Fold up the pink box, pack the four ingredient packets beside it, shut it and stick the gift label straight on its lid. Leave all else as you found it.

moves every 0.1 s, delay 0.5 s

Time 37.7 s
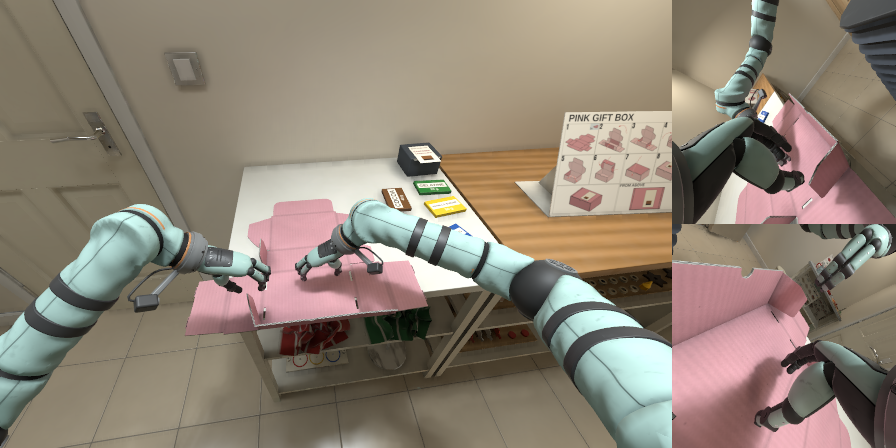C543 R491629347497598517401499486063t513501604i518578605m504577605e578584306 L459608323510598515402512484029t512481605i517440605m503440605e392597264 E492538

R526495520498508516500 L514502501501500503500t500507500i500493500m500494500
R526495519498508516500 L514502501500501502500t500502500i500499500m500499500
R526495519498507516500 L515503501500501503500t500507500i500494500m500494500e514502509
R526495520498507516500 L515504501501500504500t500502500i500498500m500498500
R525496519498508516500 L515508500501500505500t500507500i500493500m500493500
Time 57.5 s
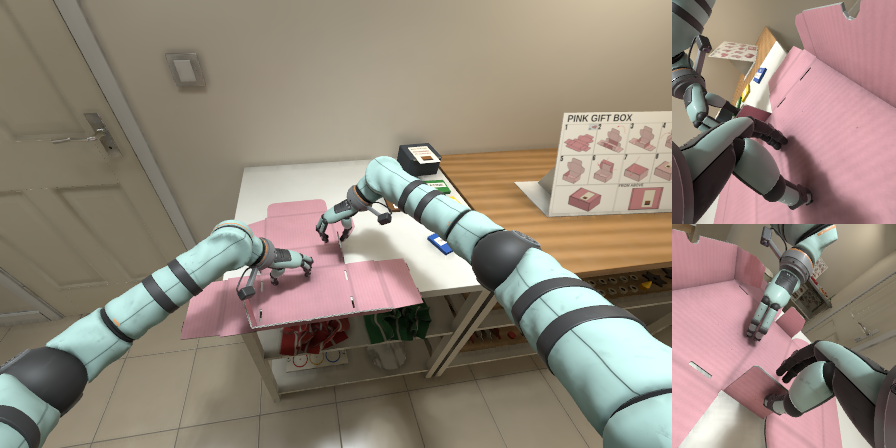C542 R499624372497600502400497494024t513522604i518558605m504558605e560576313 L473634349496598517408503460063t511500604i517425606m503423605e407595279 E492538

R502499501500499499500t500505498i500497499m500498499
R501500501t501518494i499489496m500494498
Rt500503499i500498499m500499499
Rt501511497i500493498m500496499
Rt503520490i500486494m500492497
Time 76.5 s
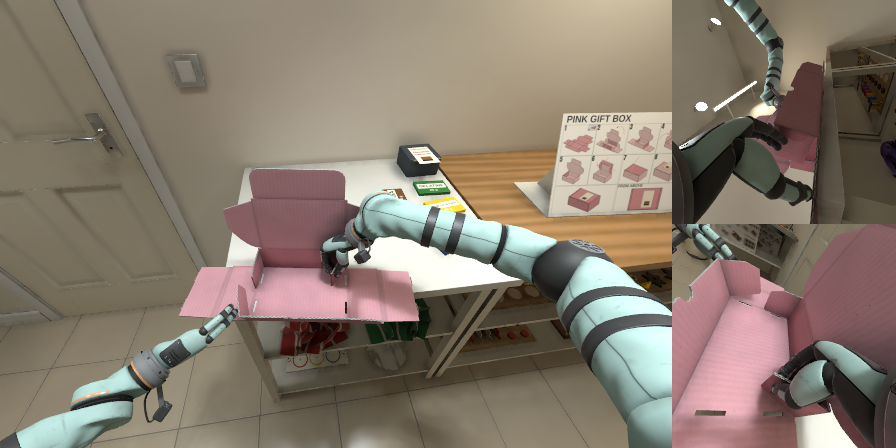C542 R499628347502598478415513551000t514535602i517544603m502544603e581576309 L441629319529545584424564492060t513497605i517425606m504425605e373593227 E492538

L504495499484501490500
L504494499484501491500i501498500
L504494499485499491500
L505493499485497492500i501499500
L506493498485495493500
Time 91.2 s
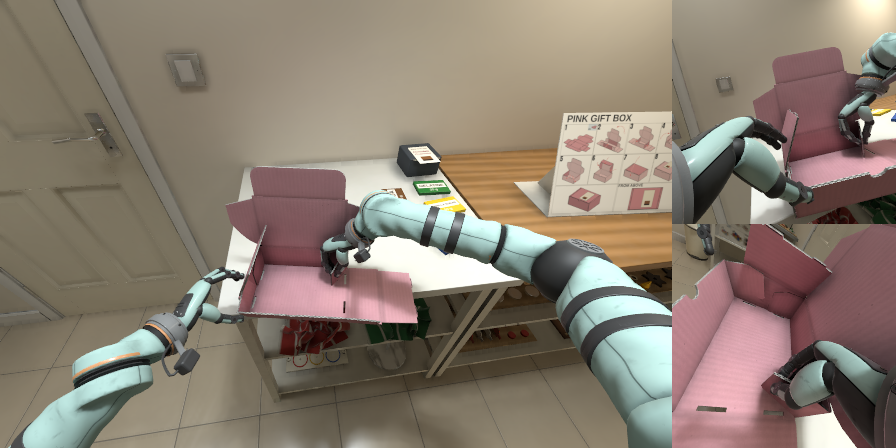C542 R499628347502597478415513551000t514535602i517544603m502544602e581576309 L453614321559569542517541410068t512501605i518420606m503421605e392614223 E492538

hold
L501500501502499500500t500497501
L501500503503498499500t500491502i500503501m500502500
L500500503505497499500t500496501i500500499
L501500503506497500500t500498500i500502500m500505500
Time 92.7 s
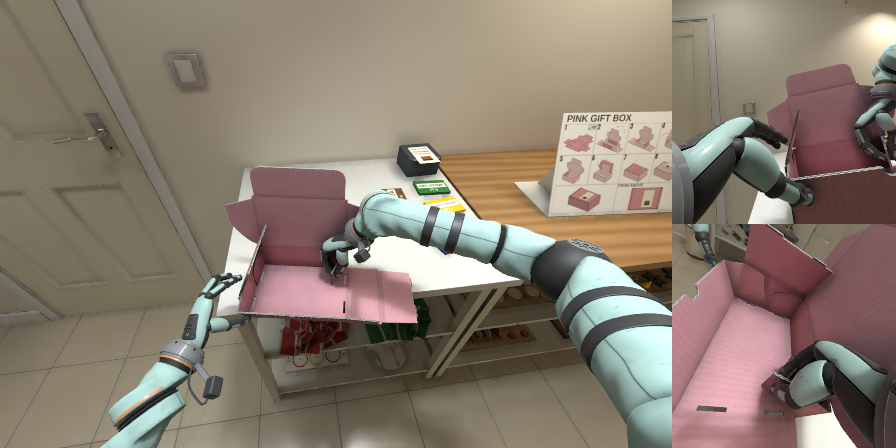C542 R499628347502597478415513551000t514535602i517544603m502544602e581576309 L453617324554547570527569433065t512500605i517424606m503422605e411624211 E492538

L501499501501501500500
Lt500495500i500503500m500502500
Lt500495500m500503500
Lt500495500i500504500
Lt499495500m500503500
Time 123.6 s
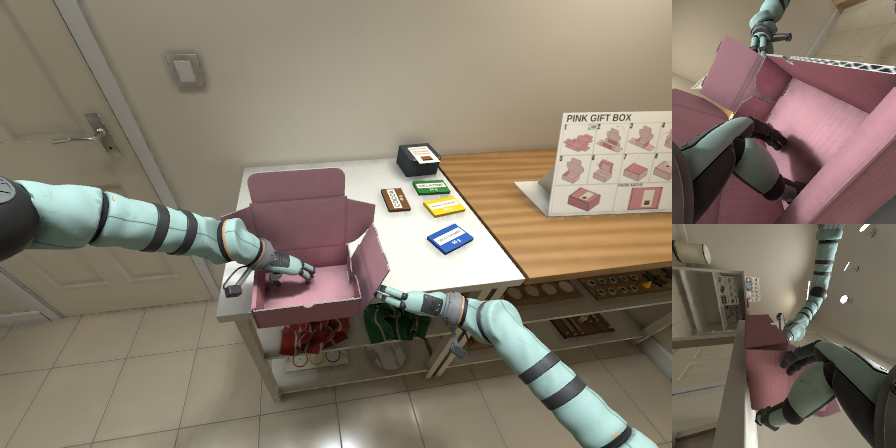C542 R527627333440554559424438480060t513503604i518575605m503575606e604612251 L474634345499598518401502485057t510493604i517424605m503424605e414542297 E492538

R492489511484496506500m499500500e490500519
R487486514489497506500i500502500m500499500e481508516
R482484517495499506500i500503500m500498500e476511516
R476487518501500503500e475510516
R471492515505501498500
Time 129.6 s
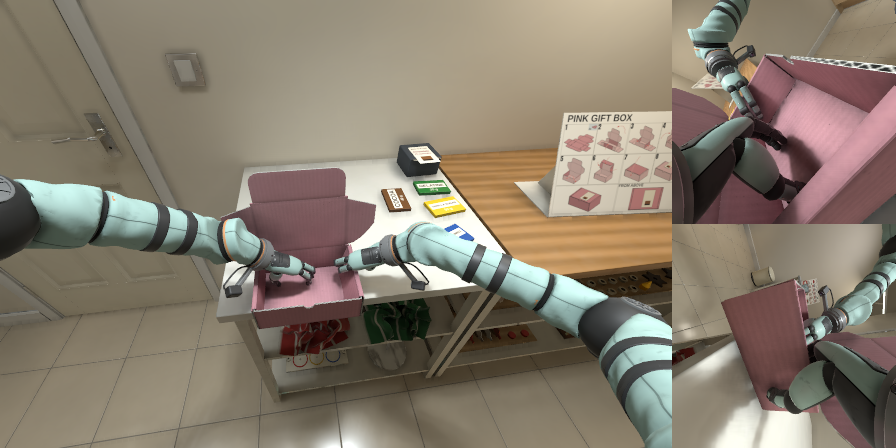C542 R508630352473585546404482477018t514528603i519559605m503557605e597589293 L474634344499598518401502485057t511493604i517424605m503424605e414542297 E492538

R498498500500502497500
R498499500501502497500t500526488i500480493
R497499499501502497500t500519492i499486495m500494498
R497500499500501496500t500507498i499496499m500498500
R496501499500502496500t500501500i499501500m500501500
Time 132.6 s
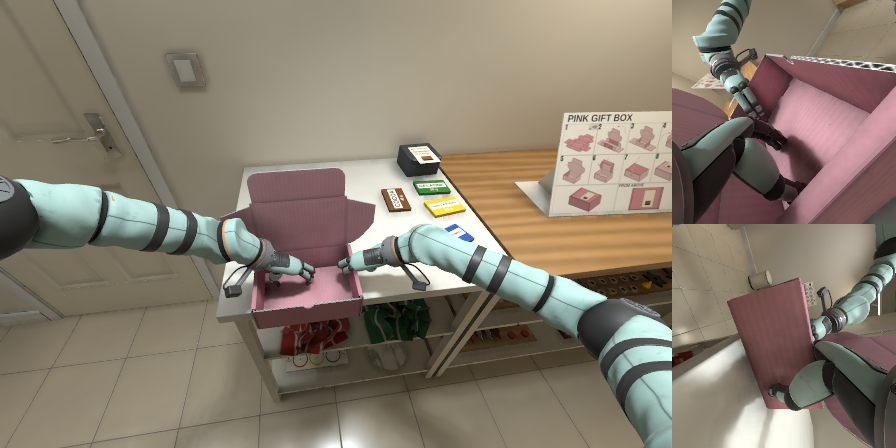C542 R508631352470585544405479475003t514532604i518547604m505548604e597590293 L474634345499598518401502485057t511494604i517424605m503424605e414542297 E492538

R498510500502502496500t502515495i500492497m499494497
R498510500t501505498i501497499m501497499
Rt501499500i501500500m501500500
Ri500501500m501501500
Rt502499500i500502500m501502500
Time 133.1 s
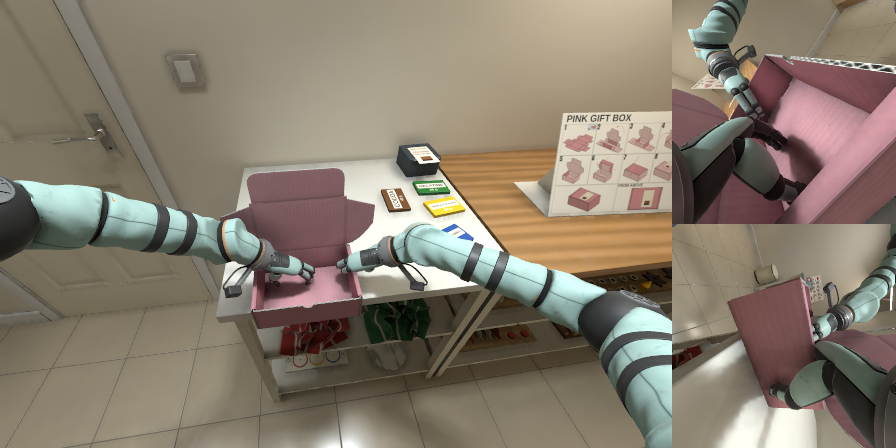C542 R508632353479586546403487479004t513532603i516549604m504549604e596587296 L474634345499598518401502485058t510494604i517425605m503424605e414542298 E492538

R499509501t501499500i500502500m501502500
R499510501502501498500
R499512501t501500499i500500499m500500499
R499514501503501497500t501500499i500498500m500499500
R499514501
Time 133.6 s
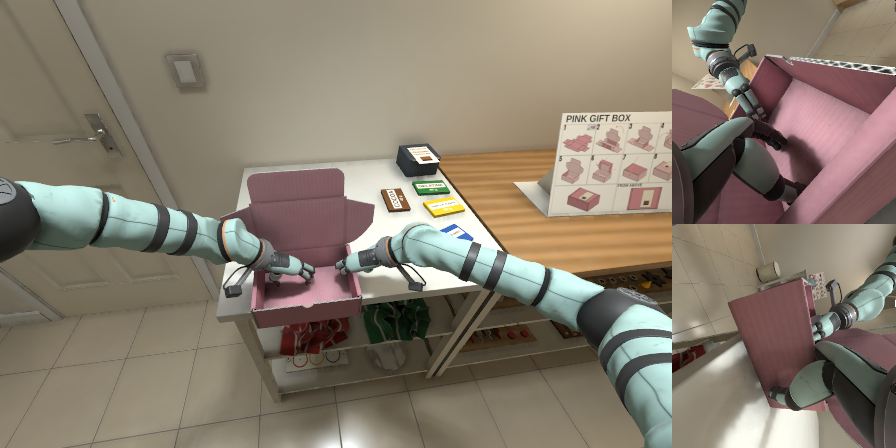C542 R508632353479587546403488480009t513529604i518550605m505551604e596587296 L474634345499598518401502485058t510494604i516425605m503424605e414543298 E492538

hold
hold
R499512502504501497500t499499501m498499500 L498498500
R499511502m498501500 L497486500t503499500i501502500m500503500
R500506502504501498500t500505499i500497499m499499500 L496474501t501495500i501502500m500501500
R501503501t500508498i500496499 L494469499t501490500i500505500m500502500
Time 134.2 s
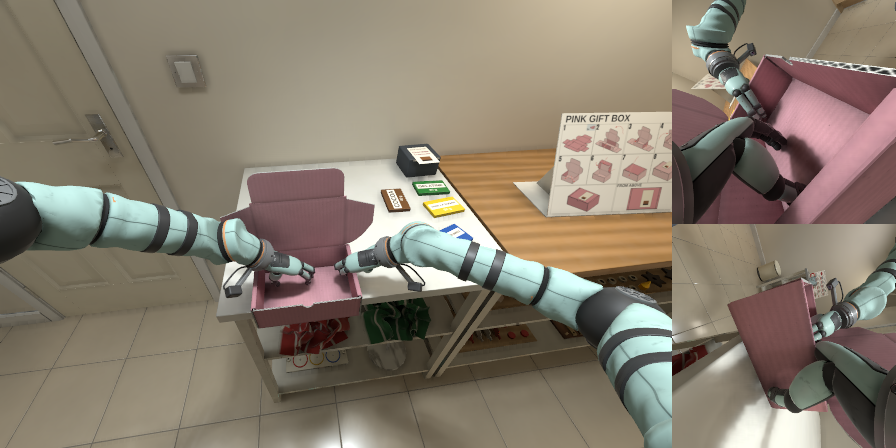C542 R508632353481587545403489481009t514529603i518550605m505551604e595586297 L474634345499598518401502485058t510494604i516425605m503424605e414543298 E492538

R501502500503501499500t500512496i500494498m500497499 L492468499t500497500i500501500m500502500
R500501500t500512496 L490470499500500501500t500496500i500504500m500505500
R499501500502500499500t500510497i499495498 L487475500503501500500i500504500m500505500
Rt500511497i499493498m500498500 L485481499507501500500t500496500i500504500m500505500
L482489498512501500500t500496500i500505500m500505500
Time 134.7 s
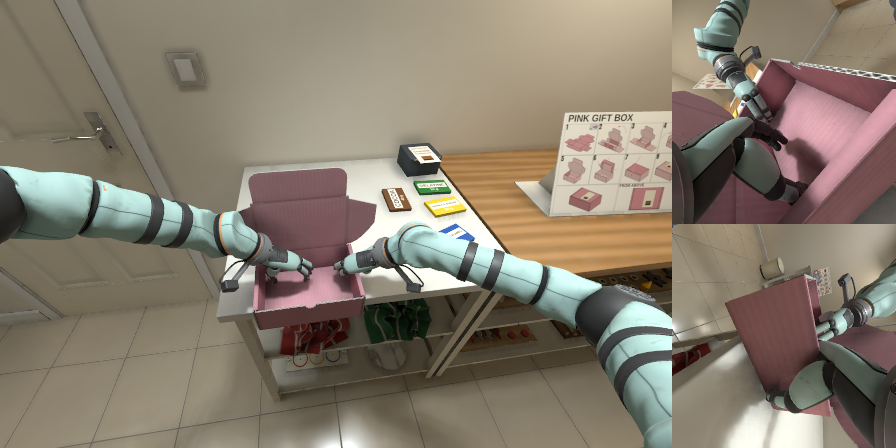C543 R508633352485587546402492482010t514527604i518548604m504551605e596586296 L473627344498598517401501485056t513493604i518425605m503425605e414533295 E492538

R500501499m500497499 L480496498516501499500t500496500i500505500m500505500
Rt501511496i500492497m500496498 L480503498518501499500t500497500i500505500m500505500
L481510498517501499500t500497500i500505500m500505500
Rm500496499 L488523499511501500500t500497500i500505500m500505500
L495535499505501500500t500497500i500506500m500505500
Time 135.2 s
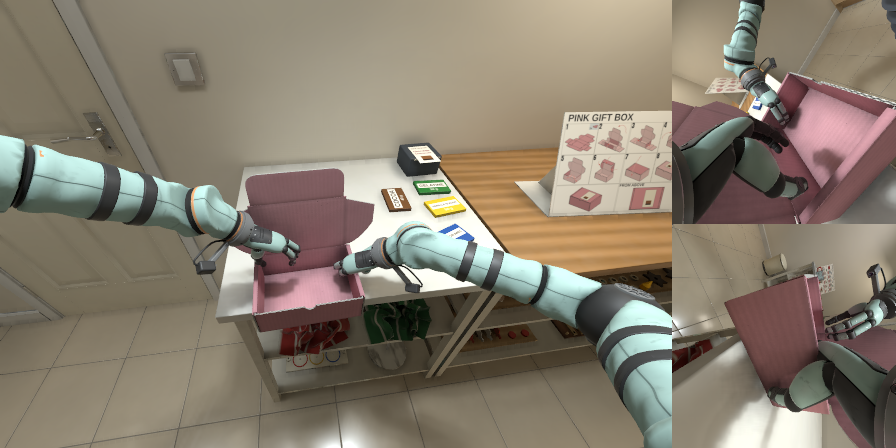C543 R508633352486587548402494483006t514529604i517547605m504549604e595586296 L466614344498597525401501486044t513488604i518431605m503431605e406524288 E492538

L499532499t500497500i500506500m500505500
L500523499t500494500i500506500m500505500
L500517499t500497500i500506500m500505500
L500513498t500497500i500505500m500505500
L500507499t500497500m500504500
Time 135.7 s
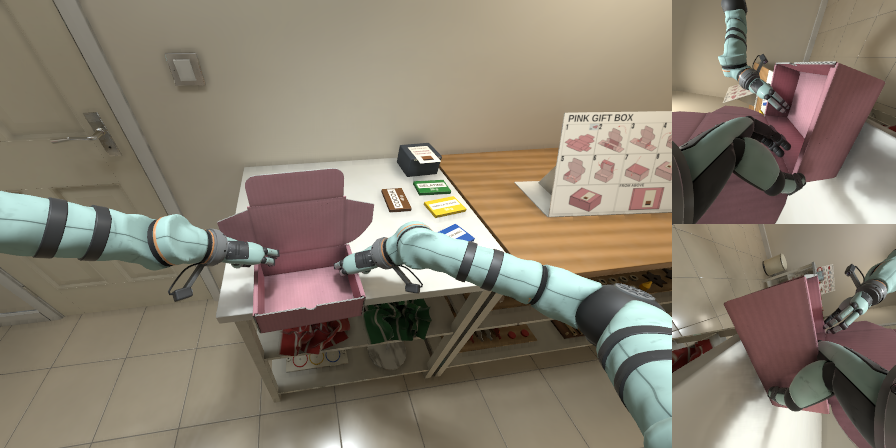C543 R508633352486587548402494482005t514529604i518547605m503548604e596586296 L457621345499587550401506489032t513483604i518438605m503438605e394537285 E492538

Lt500496500
Lt500496500
Li500504499m500501499
Lt500494498i500507498m500503499
Lt501489497i500509497m500505499
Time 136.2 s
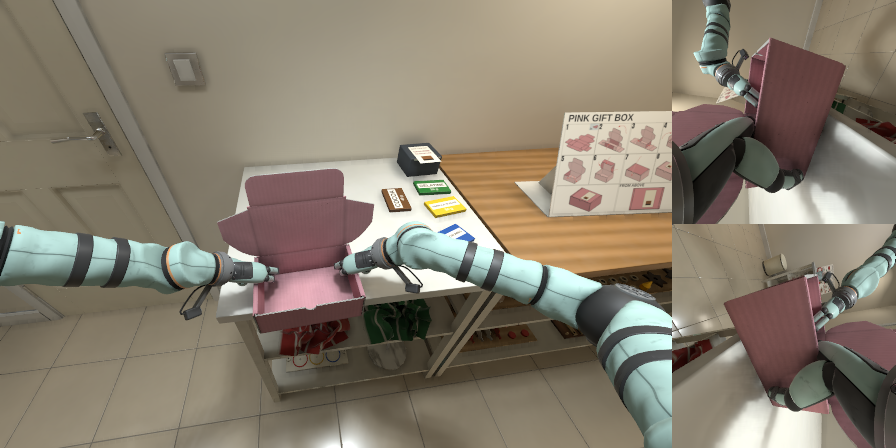C543 R508633352486587548402494482005t514529604i518547605m503548605e596586296 L457632344500586551401506489020t513479604i518447606m503446605e393546285 E492538

Lt501488496i500508497m500504499
Lm500504499
L501500499t501489497
Li499505499
hold
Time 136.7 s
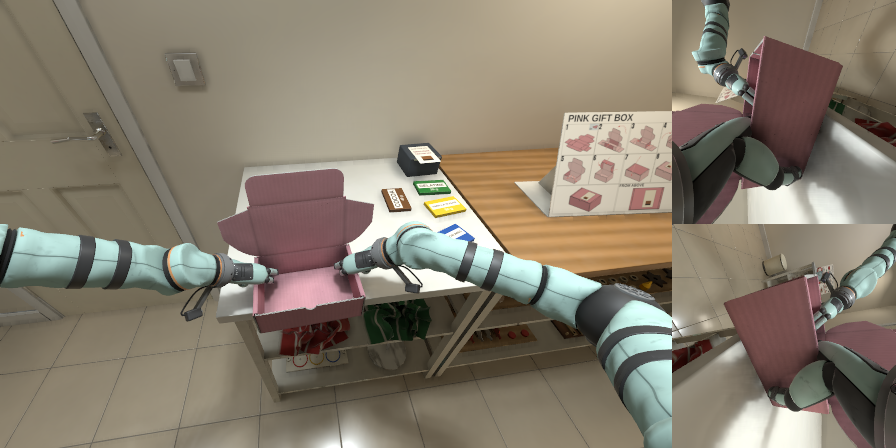C543 R508633352486587548402494482005t514529604i518547605m503548605e596586296 L457632345500586550401506489011t513474604i518452604m503449604e393546285 E492538

Lt501488497i499506499m500501500
Lt501488496
hold
R501500499 L501499500
R500495500 L500493501
R499489502501501500500 L499487504501501500500i500506497
R496486505501503500500 L497485510500503500500t501488497i500508497m500503500
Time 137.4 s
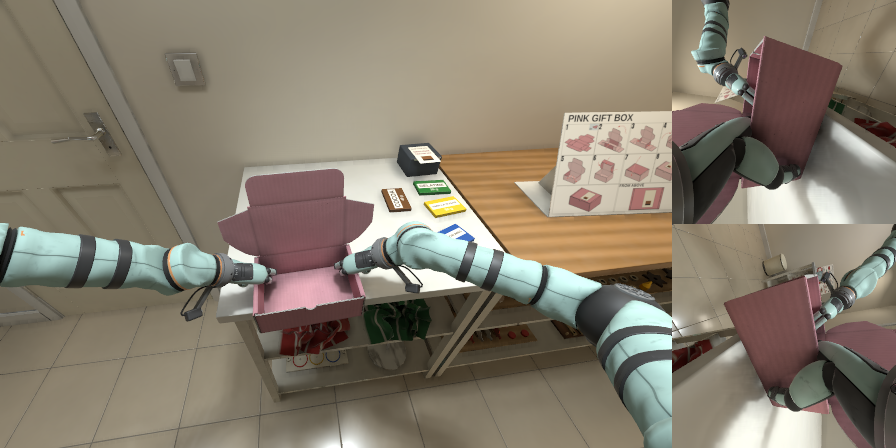C543 R508633352486587548402494482005t514529604i518547605m503548605e596586296 L457632345499587550401506489006t513473604i517455605m503454604e394546286 E492538

R494486506501504500500 L494486514500505500500
R495490504500503501500 L495491509t501488496
hold
hold
L501499499
hold
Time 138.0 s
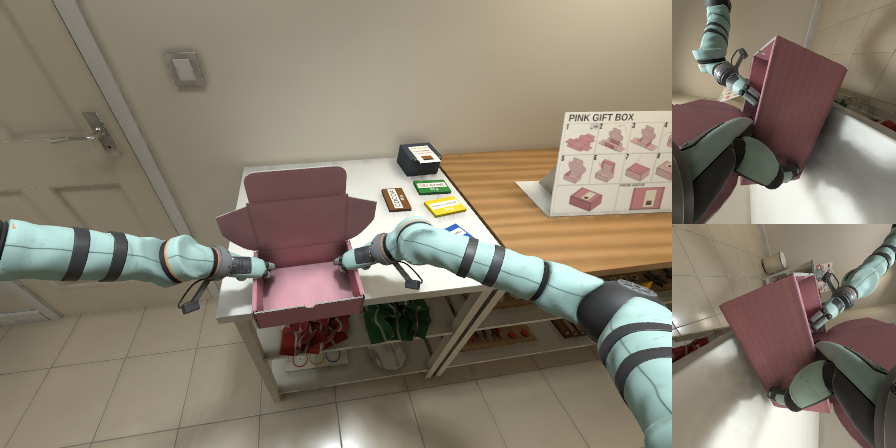C543 R507629353488586549401494485005t514529604i518546604m503547604e595584297 L456627348501587550400506492005t513472604i518455605m503454604e393544284 E492538

hold
R500498498 L500498498
R501498497 L500498497
hold
hold
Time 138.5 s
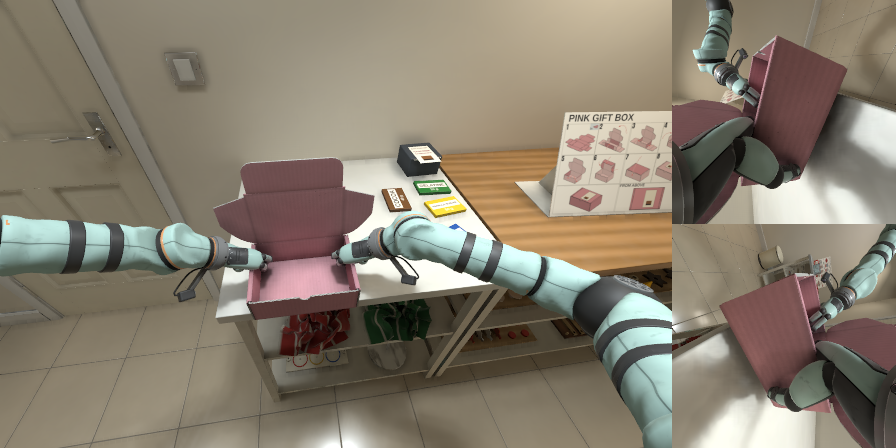C543 R506627354488586549401494487005t514529604i518546604m503547604e594584297 L455626350502586550400506494005t513472604i518455605m503455604e392544284 E492538

hold
B501498500
B507491500
B515480500
B522469501
B528461501
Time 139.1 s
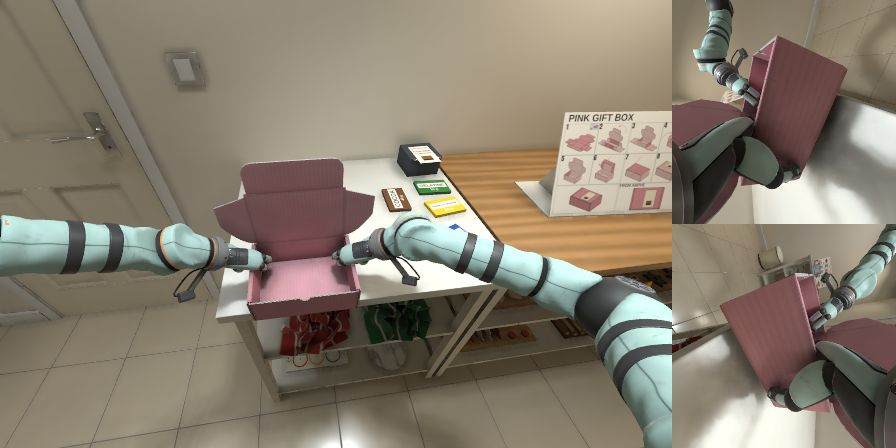C543 R506627354488586549401494487005t514529604i518546604m503547605e595583297 L455626349502586550400506494005t513472604i518455605m503454605e392544284 E492538

B532455500
R501499499500500500500 B535452500
R499497497 B535451501
B533453501
B530458501
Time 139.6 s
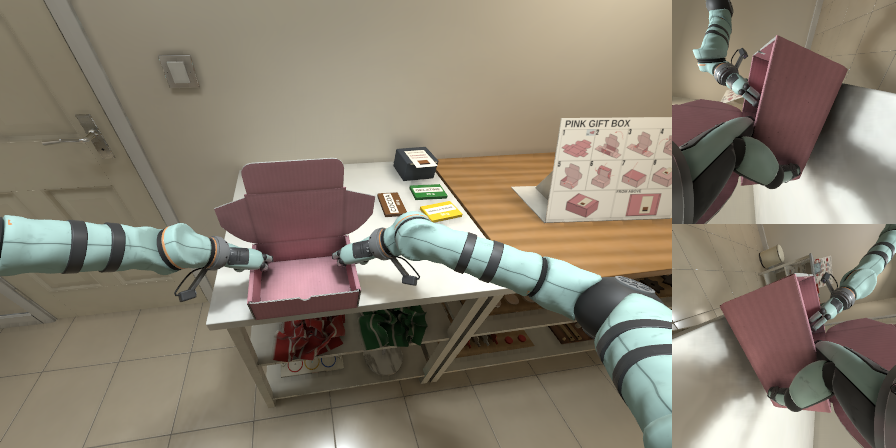C542 R508627355488586549401494487005t514529604i518546604m503547605e599584301 L456626350502586551400506494005t513472604i518455605m503454605e397544288 E492538

B525466500
L498498497 B518475500
B510486500
hold
hold
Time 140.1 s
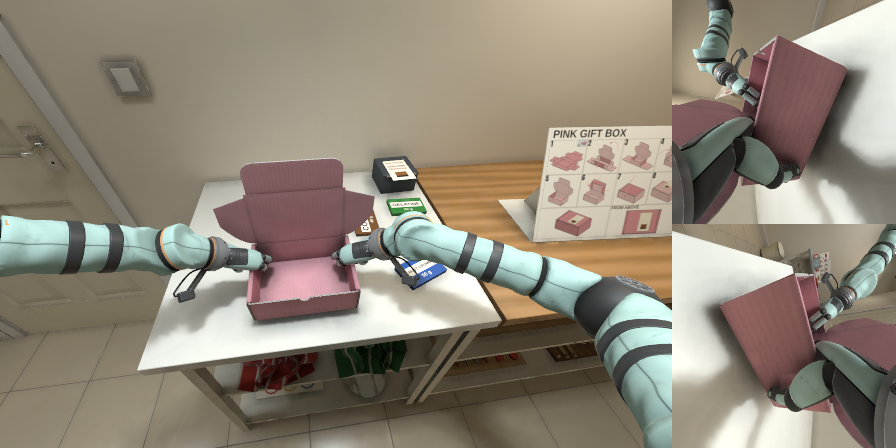C543 R506627354488587549401494487005t514529604i518546604m503547605e596583298 L455626349502586550400506494005t513472604i518455605m503454605e394544285 E492538

hold
hold
Rt500511497i499492497m501496498 Lt501489497i499509496m501503498
hold
hold
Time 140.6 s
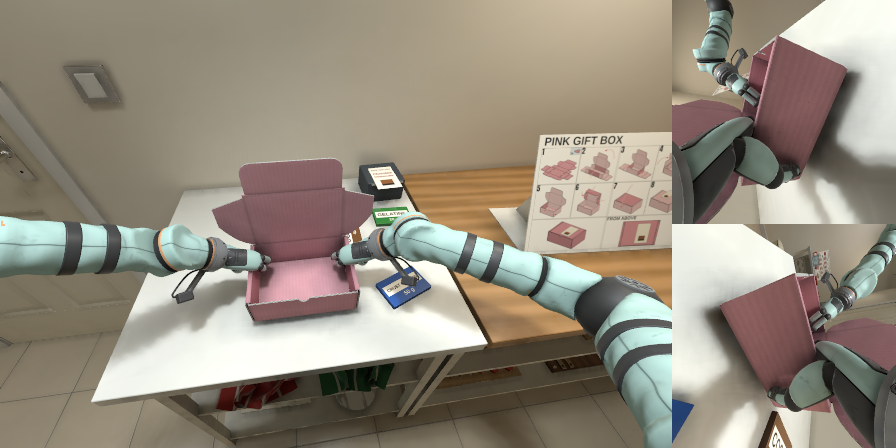C543 R506627353488586549401494487005t514529604i518546604m503547605e594583296 L454626348502586550400506494005t513472604i518455605m503454605e391544283 E492538

hold
R499503498 L499503498
R500509499 L500509499
R500512499 L500512499
R501511499 L500511499
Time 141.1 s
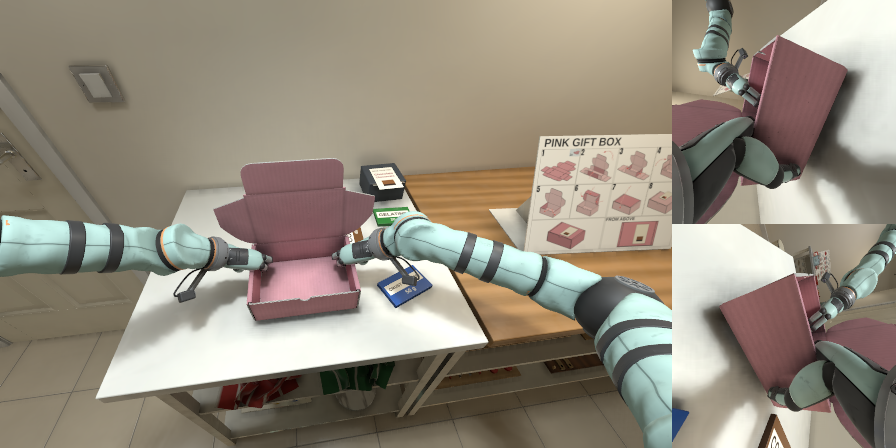C543 R506627354488587549401494487005t513529604i518546605m504547604e594583297 L455626349502586550400506494005t513472604i518455605m504455604e392544284 E492538

R501505499 L500505499
hold
R500499498 L500499498
hold
hold
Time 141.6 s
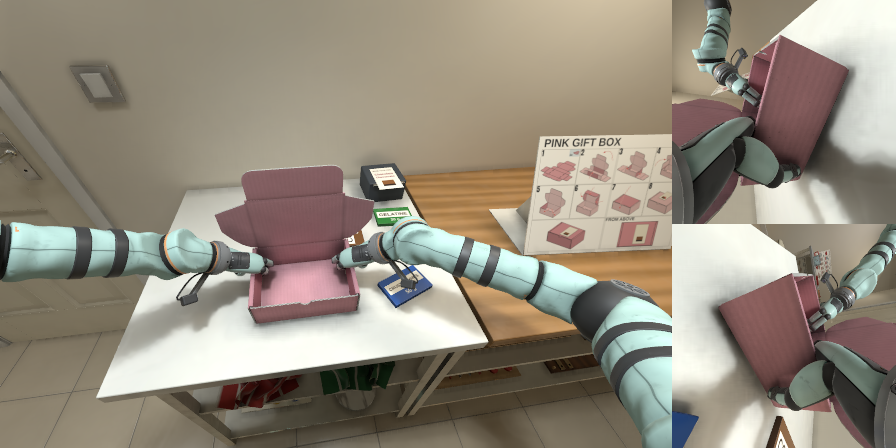C543 R506632354488587549401494487005t513529604i518546605m504547604e594586296 L455631349502586550400506494005t513472604i518455605m504455604e393549285 E492538

R500498500 L500498499
Re501504502 Le499502501
R500498499e503507504 L500498499e498502502
Re504509505 L500498500e498501503
Re505510506 L500497500e498501503
Re505511507 Le497501502
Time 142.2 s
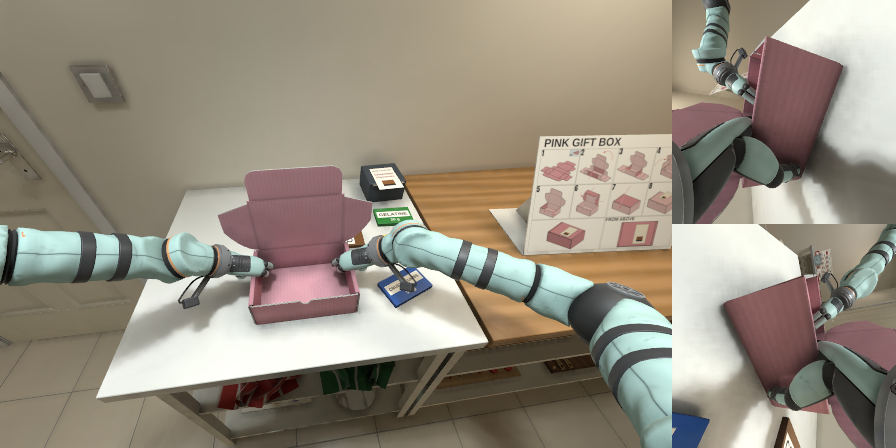C543 R506633354489587548401494487005t513529604i518546605m504547604e594586297 L455632349502587550400506494005t513472604i518455605m504455604e393549285 E492538

Re505512508 Le498501502
Re505511507 Le498502502
Re504510507 Le498502502
Rt501511496e503510506 L500498499e499503502
R500499499e502509505 L500499499e499503501
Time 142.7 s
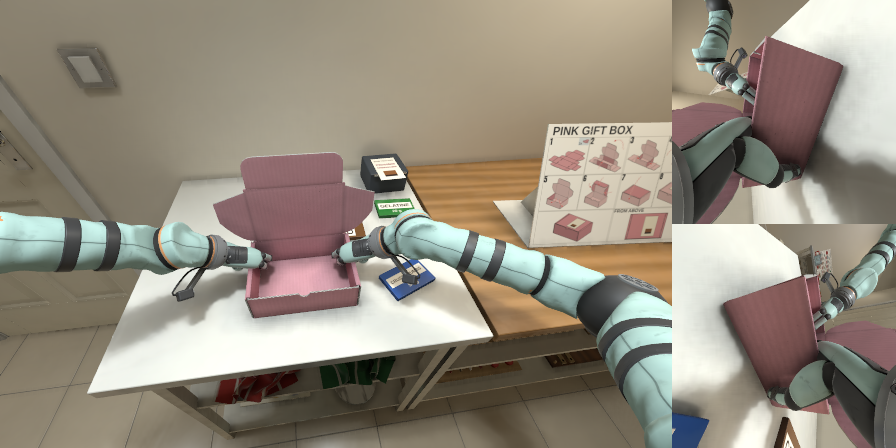C544 R507625350489587548401494487005t513529604i518546605m504547604e596583296 L455624346502587550400506494005t513472604i518455605m504455604e392541282 E492538

Re502506504 Le500504501
R501499499
hold
hold
L500500499
